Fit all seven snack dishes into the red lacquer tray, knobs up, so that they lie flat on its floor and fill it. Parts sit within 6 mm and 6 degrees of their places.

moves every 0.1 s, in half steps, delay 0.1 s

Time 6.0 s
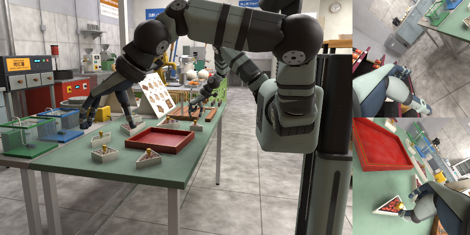C514 R524584604500600500400500499022t513515605i513564605m505536562r492534555e551493562 L463539388500600500600500493080t513510603i518411604m503411605r489410602e555496379

R498526501t500504500i500497500
R500530500t500508499i500493499m500500498r500500498
R503526500t500502500i500497500m500501500r499500500
R503518500t500503499i500496499m500501500r499500500
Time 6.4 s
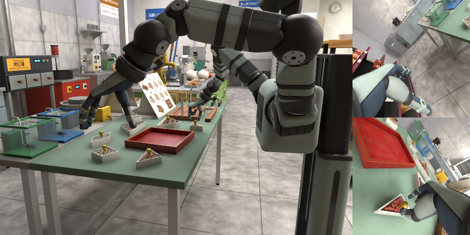C514 R524590604500600500400500499014t513521604i513559605m505536561r492534555e549495565 L463539388500600500600500493080t513510603i518411604m503411605r489410602e555496379

R502508499t500498500i500501500m500500501r500500501
R502502499
hold
Rt500500501i500500501
Rt500504500i500496500
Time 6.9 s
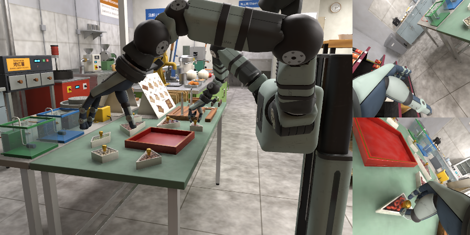C514 R524591604500600500400500499016t513520604i513560605m505537562r491534555e549497566 L463539388500600500600500493080t513510603i518411604m503411605r489410602e555496379

hold
Rt500505500i500494500
Rt500504500
Ri500495500
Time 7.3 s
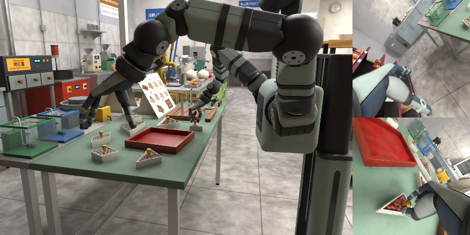C514 R524591604500600500400500499009t513524604i513555605m505537562r491534555e549497566 L463539388500600500600500493080t513510603i518411604m503411605r489410602e555496379

Rt500504500i501494500
Rt499500500i500497500
Rt500504499i500495499
Rt501509497i501491496m500500498r500500498
Rt501512496i502489495m500500497
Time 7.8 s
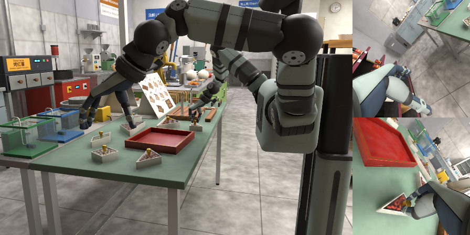C514 R524591604500600500400500499006t513525605i513552606m505537562r491534555e549497566 L463539388500600500600500493080t513510603i518411604m503411605r489410602e555496379

R503490500i502490496r500500497
R503476500t501512497i502489497m500500497
R501452502r500500498
R499434498501498502500m500500497r500500498e512472470
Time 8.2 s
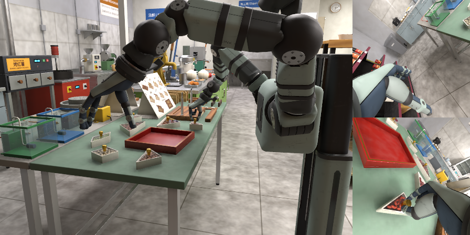C514 R524588604500600500400500499005t513526604i513551605m505537558r491534552e549496565 L463539389500600500600500493080t513510603i518411604m503411605r489410602e555496379

R480426488501488502500e513470464
R456428474500478500500m500500497r500500498e523466468
R436448462500470500500e514480479
R424470456500466500500m500500498r500501498
